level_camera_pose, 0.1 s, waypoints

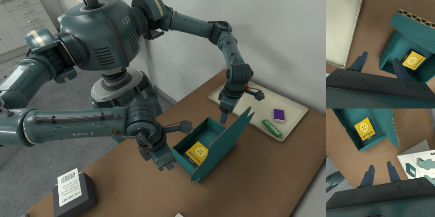R -41 464 211, 16 99 3, 43 -4 -90, 36. L 208 556 438, 0 100 -1, -60 -1 -80, 72. Base. Camera 1459, -8 74 66, 99 11 0
R490616303516599503543496410036 L552639360500600499440499420072 B500500500

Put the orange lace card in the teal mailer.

R490616303516599503542496409036 L567642382500600500452500412066
